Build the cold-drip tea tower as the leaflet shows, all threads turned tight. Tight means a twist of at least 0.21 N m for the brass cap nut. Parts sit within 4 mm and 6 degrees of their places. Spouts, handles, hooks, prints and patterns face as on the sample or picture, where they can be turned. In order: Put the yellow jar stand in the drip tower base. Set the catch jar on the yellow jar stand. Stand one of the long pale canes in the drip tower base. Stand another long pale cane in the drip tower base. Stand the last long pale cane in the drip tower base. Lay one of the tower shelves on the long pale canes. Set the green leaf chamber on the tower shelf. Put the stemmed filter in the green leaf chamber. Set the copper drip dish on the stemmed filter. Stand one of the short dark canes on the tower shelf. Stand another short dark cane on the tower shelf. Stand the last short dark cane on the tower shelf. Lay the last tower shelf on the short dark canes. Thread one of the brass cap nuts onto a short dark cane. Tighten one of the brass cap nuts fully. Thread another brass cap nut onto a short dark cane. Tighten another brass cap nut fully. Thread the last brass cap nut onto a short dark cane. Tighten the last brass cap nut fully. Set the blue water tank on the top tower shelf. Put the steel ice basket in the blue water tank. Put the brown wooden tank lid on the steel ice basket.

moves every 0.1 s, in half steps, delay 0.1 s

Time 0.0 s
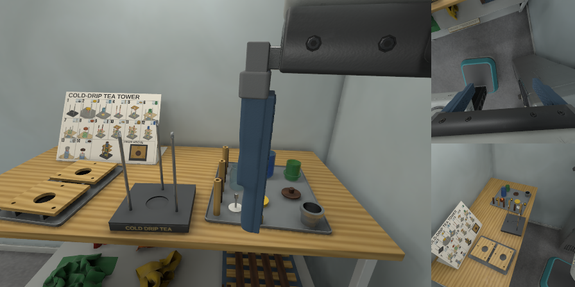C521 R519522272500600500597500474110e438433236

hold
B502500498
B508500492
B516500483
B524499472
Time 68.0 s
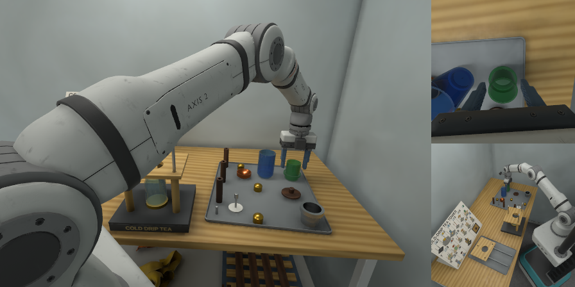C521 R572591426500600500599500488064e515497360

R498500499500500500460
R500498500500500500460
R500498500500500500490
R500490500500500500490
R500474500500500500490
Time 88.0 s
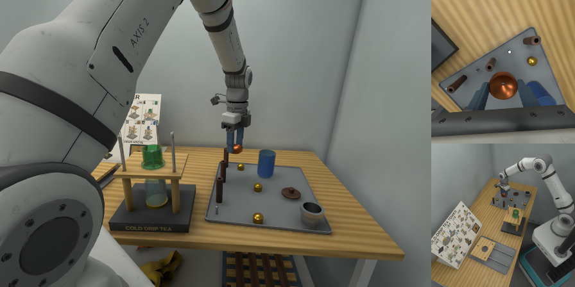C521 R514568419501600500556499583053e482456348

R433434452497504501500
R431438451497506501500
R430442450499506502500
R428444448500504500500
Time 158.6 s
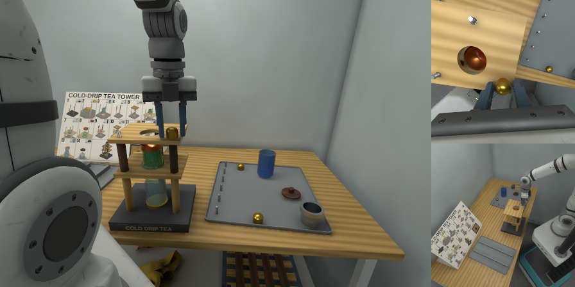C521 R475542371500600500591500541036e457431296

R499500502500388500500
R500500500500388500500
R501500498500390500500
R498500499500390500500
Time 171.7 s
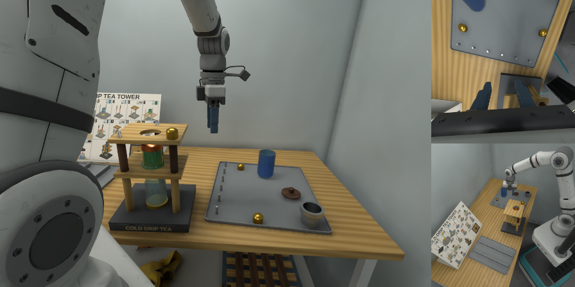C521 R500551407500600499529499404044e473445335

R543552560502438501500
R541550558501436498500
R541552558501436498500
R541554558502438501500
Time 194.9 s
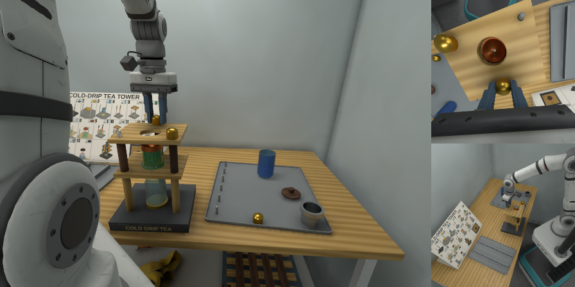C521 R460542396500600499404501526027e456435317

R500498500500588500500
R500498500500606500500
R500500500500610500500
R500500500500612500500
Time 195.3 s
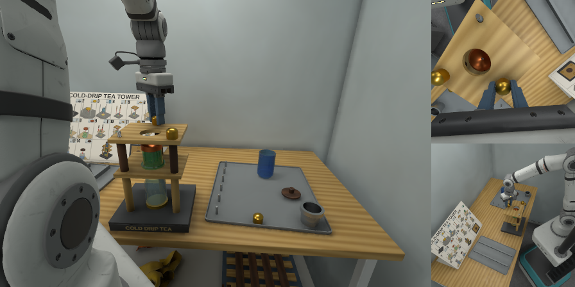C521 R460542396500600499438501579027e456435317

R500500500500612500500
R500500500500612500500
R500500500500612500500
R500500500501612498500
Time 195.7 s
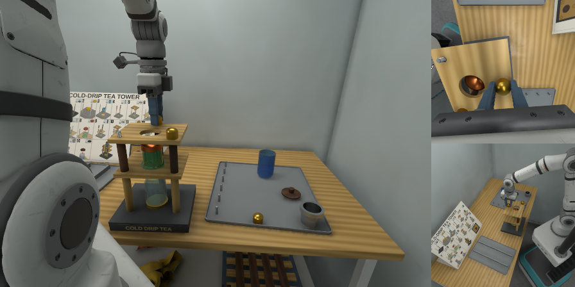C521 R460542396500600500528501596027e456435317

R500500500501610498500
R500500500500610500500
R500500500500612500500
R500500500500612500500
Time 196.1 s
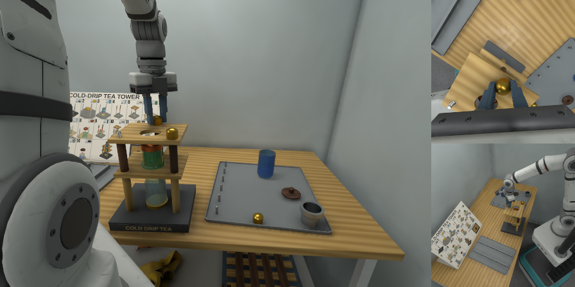C521 R460542396500600500584500554027e456435317

R500500500500612500500
R502500501500612500500
R502500501500610500500
R502500501500610500500
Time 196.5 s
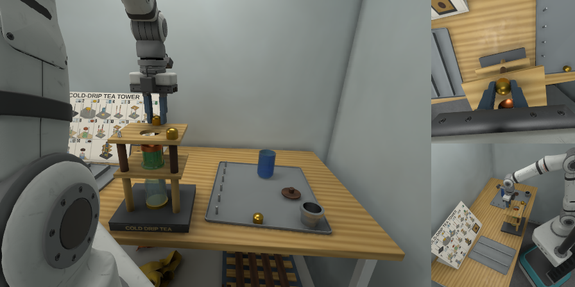C521 R460542396500600500596500473027e456435317

R502500501500612500500
R502500501500612500500
R502500501500612500500
R502500501500612500500
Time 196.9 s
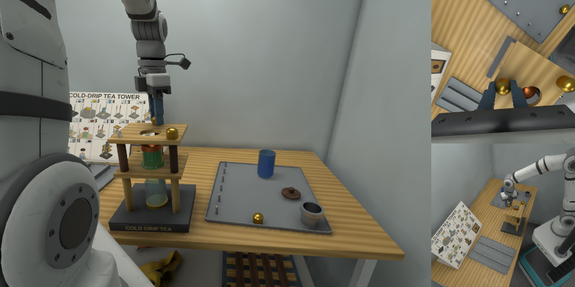C521 R460542396500600500536500407027e456435317

R500500500498610499500
R501500498498610499500
R501500498500612500500
R501500498500612500500
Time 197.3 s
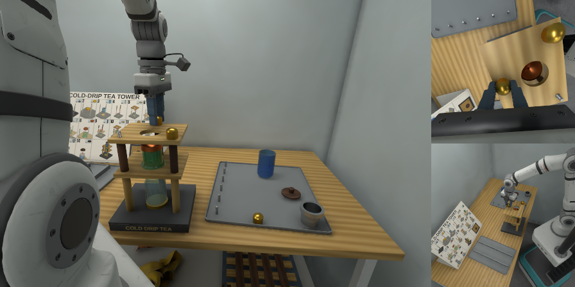C521 R460542396500600500465500406027e456435317

R501500498498612499500
R501500498498612499500
R501500498500604500500
R501500498500564500500
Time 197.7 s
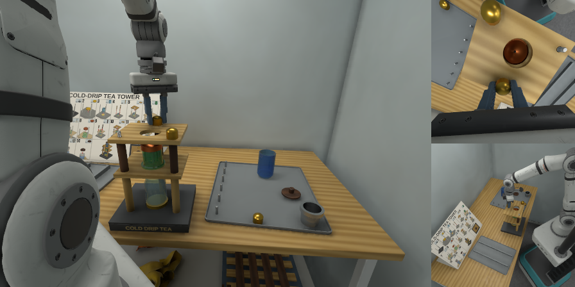C521 R460542396500600500407500463027e456435317

R501500498500522500500
hold
hold
R501500498498500499510
R501500498498500499509
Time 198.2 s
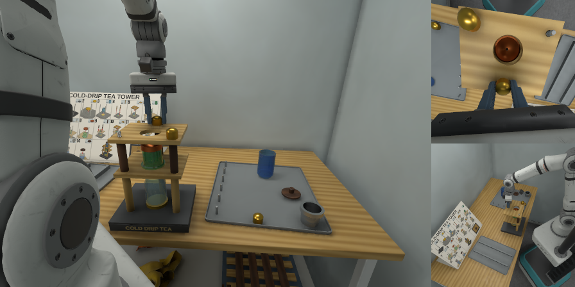C521 R460542396500600499402500482027e456435317

hold
hold
R499498502500474500500
R499498502500430500500
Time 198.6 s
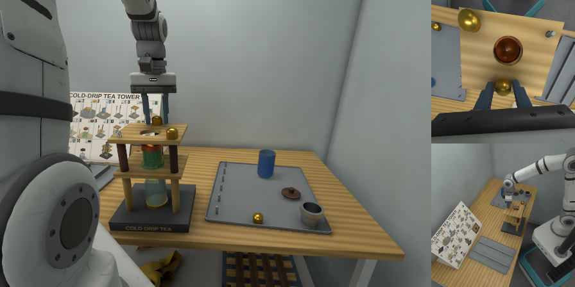C521 R460542396500600499403500474036e456435317

R500500500500400500500
R500500500502390501500
R500500500500390500500
R500500500500390500500
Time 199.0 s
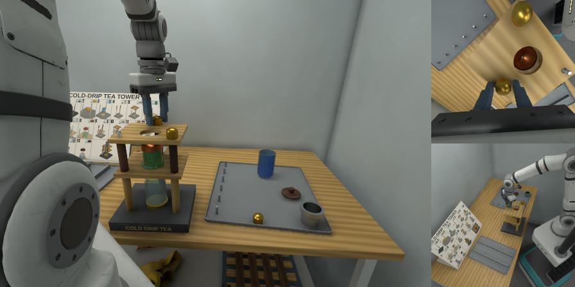C521 R460542396500600500441500419036e456435317

R500500500499388502500
R500500500499388502500
R500500500500390500500
R500500500500390500500
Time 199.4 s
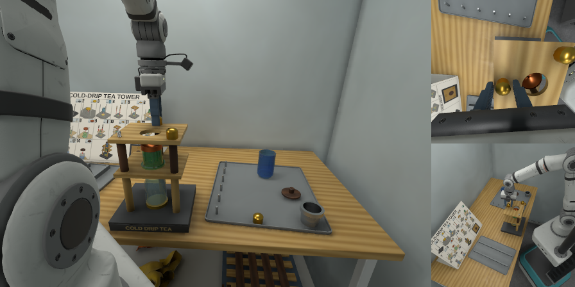C521 R460542396500600500530500405036e456435317

R500498500500388500500
R500498500500388500500
R500500500500388500500
R500500500500390500500
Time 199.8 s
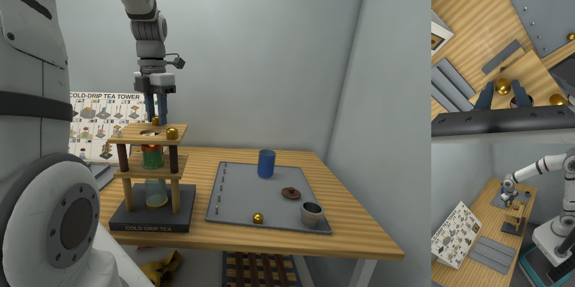C521 R460542396500600500586500449036e456435317

R500500500500390500500
R500500500500388500500
R500500500500388500500
R500500500500390500500
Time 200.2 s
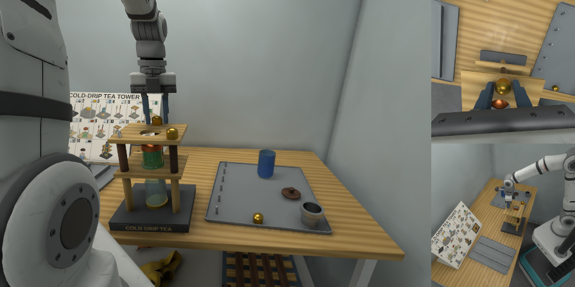C521 R460542396500600500592500539036e456435317

R500500500500390500500
R498500499500388500500
R498500499500388500500
R500498500500388500500
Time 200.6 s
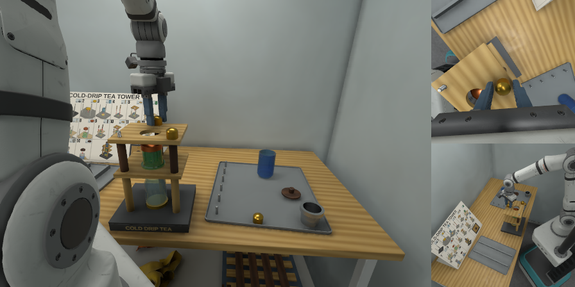C521 R460542396500600500543500590036e456435317

R500498500500390500500
R500500500500390500500
R501500498500388500500
R501500498500388500500
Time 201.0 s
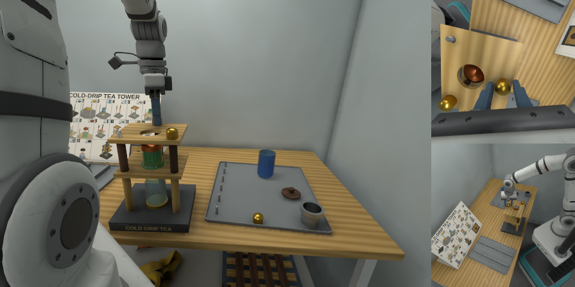C521 R460542396500600500462500593036e456435317

R500500500500390500500
R500500500500390500500
R500500500500414500500
R500500500500458500500
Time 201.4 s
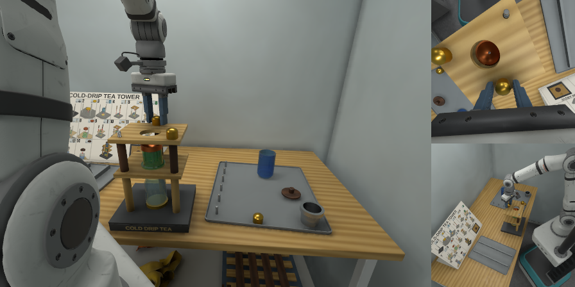C521 R460542396500600499407500536036e456435317

R500500500500488500500
hold
hold
R500498500500502500464
hold
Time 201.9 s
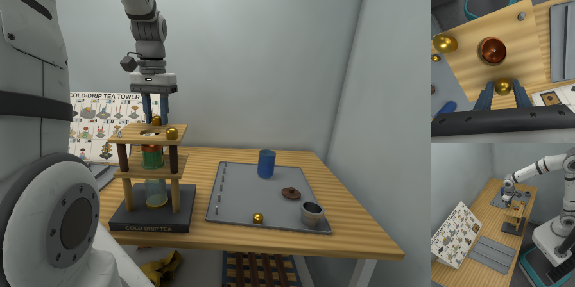C521 R460542396500600499403500526036e456435317

R500500500500500500500
hold
hold
hold
R500500500500524500500
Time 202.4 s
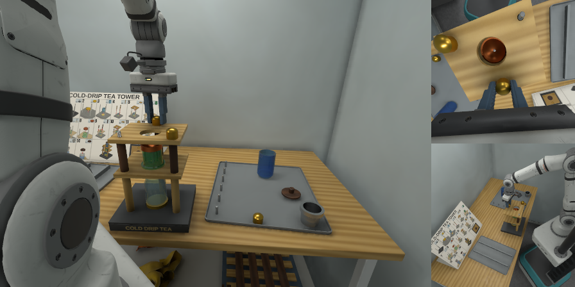C521 R460542396500600499404501526027e456435317

R500500500500568500500
R500500500500600500500
R500500500500610500500
R500500500500612500500
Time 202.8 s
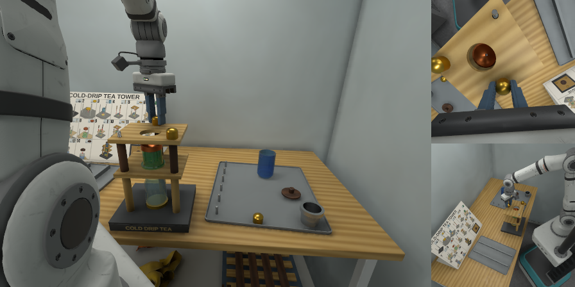C521 R460542396500600499424501565027e456435317

R500500500500612500500
R500500500500612500500
R500500500500612500500
R500500500501610498500
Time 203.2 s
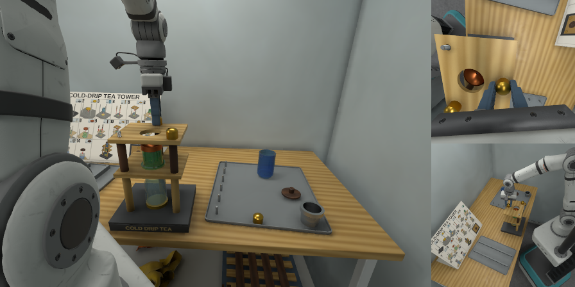C521 R460542396500600499497501600027e456435317

R500500500501610498500
R500500500500612500500
R500500500500612500500
R500500500500612500500
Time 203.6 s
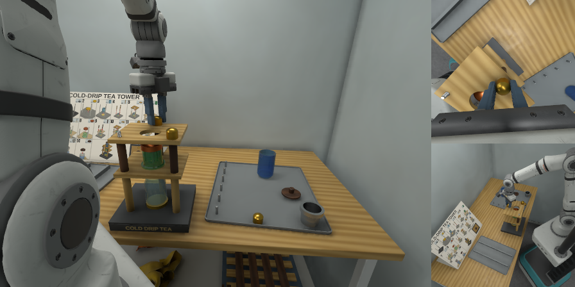C521 R460542396500600499572500570027e456435317

R500500500500612500500
R502500501500610500500
R502500501500610500500
R502500501500612500500
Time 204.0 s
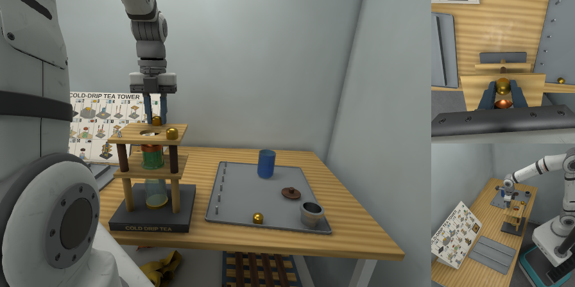C521 R460542396500600499600500494027e456435317

R502500501501612498500
R502500501501612498500
R502500501500612500500
R503500499500610500500
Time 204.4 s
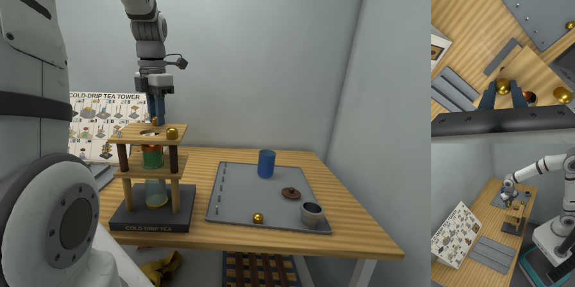C521 R460542396500600500562500422027e456435317

R503500499500610500500
R501500498500612500500
R501500498500612500500
R501500498498612499500
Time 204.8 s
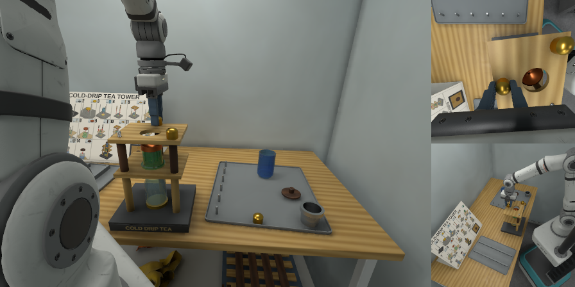C521 R460542396500600500484500401027e456435317

R501500498498610499500
R501500498500610500500
R501500498500612500500
R501500498500588500500
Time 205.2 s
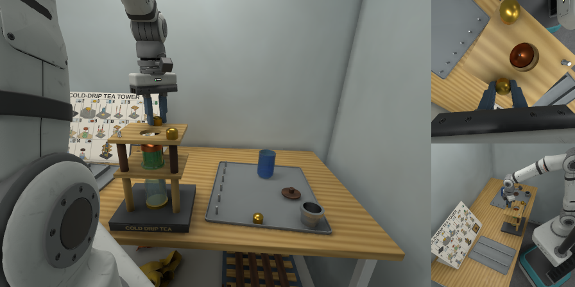C521 R460542396500600500417500445027e456435317

R501500498500542500500
hold
hold
R501500498500500500510
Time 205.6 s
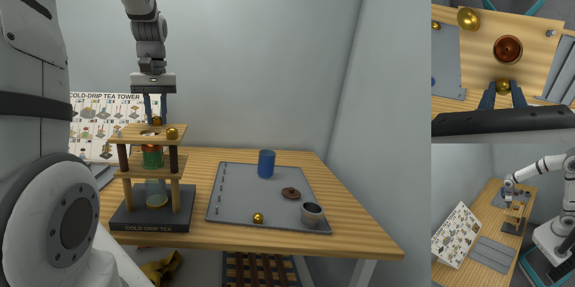C521 R460542396500600500402500482027e456435317

R501500498500500500509
hold
R500500500
R500500500500492500500
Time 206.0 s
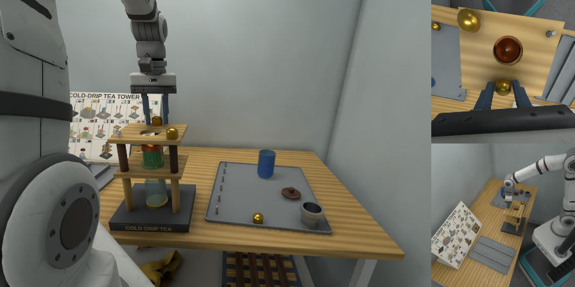C521 R460542396500600500402500482036e456435316

R500500500500454500500
R500500500500414500500
R500500500500394500500
R500500500500390500500
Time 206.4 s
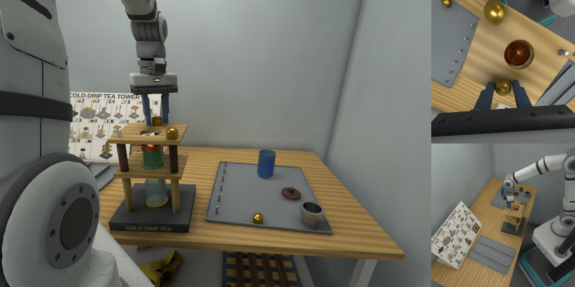C521 R460542396500600500418500442036e456435317

R500500500500390500500
R500500500500392500500
R500500500500392500500
R500498500500390500500
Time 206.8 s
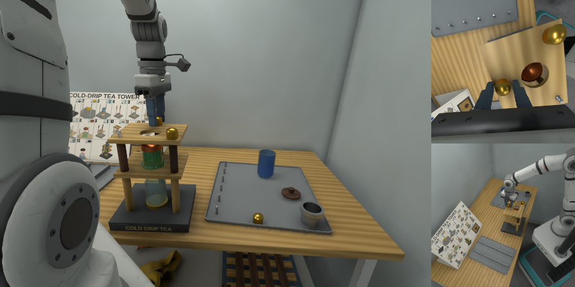C521 R460542396500600500486500401036e456435317

R499498502500390500500
R499500502500392500500
R500500500498392499500
R500500500498390499500
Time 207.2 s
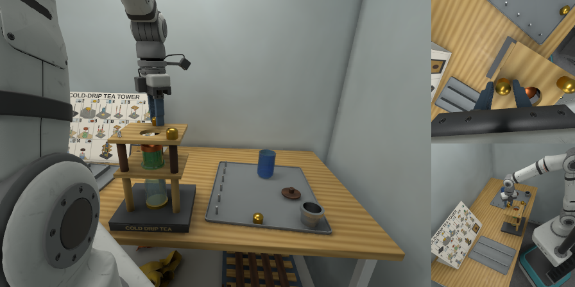C521 R460542396500600500563500422036e456435317

R500500500499390502500
R500500500499392502500
R500500500500392500500
R500500500500390500500
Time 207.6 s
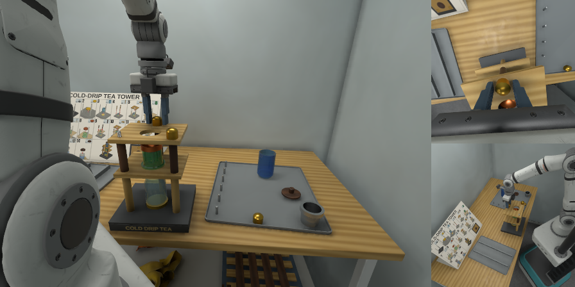C521 R460542396500600499600500493036e456435317

R500500500500390500500
R500498500500398500500
R498498499500436500500
hold
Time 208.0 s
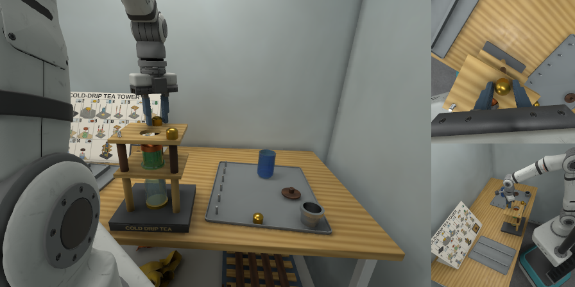C521 R460542397500600499577500563036e456435317

R500500500
hold
R500500500500500500464
hold
hold
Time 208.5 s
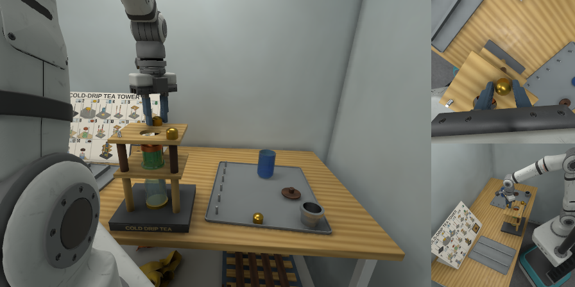C521 R460542397500600499575500566028e456435317

hold
R500500500500508500500
R500500500500546500500
R502500501500586500500
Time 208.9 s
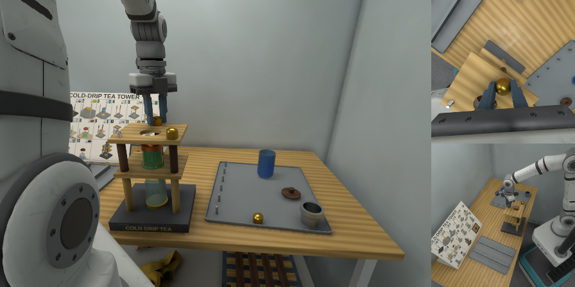C521 R460542397500600499579500561027e456435317

R502500501500606500500
R503500499500610500500
R501500498500610500500
R501500498500610500500
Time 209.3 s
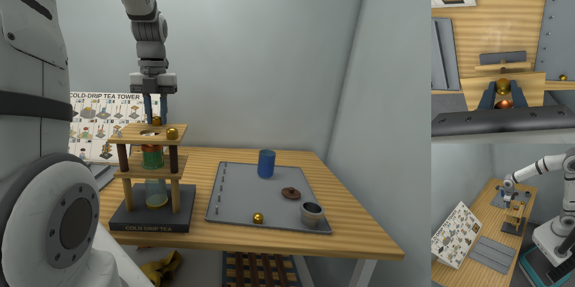C521 R460542397500600499599500488027e456435317

R501500498501610498500
R501500498501610498500
R501500498500610500500
R501500498500610500500
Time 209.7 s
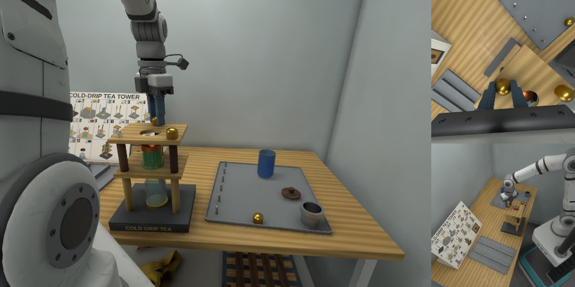C521 R460542396500600500559500419027e456435317

R501500498500612500500
R501500498500608500500
R501500498500592500500
R500500500500576500500
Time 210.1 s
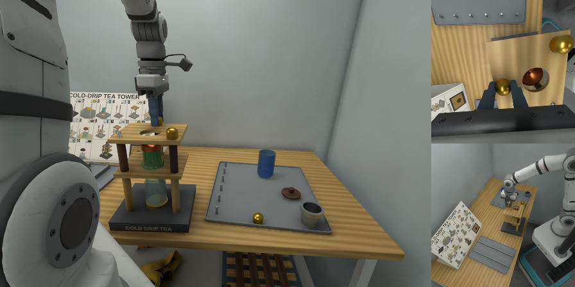C521 R460542396500600500484500401027e456435317

R500500500500558500500
R500500500500542500500
R500500500500524500500
hold
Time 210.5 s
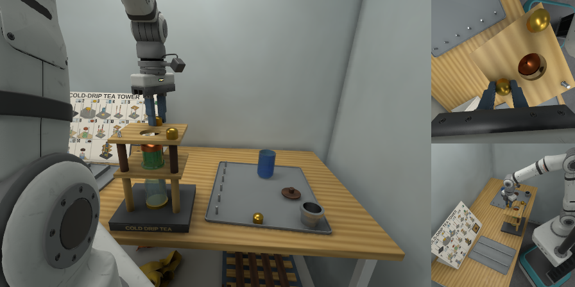C521 R460542396500600500448500414028e456435317

hold
R500500500500502500512
hold
hold
hold
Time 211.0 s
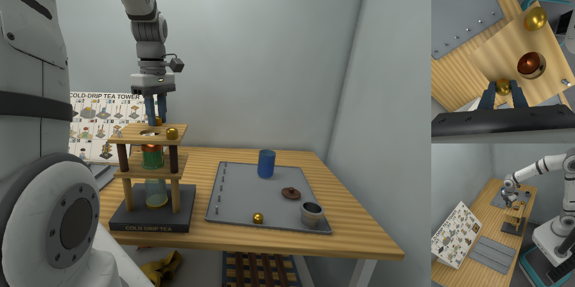C521 R460542396500600500447500415032e456435317

hold
hold
R500496500
R500484500
R501470498
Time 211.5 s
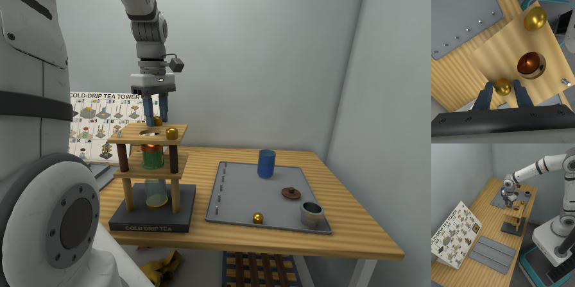C521 R460542396500600500446500416039e456435317

R506464496500496500500
R517466494500492500500
R543482483500482500500
R569498474500468500504
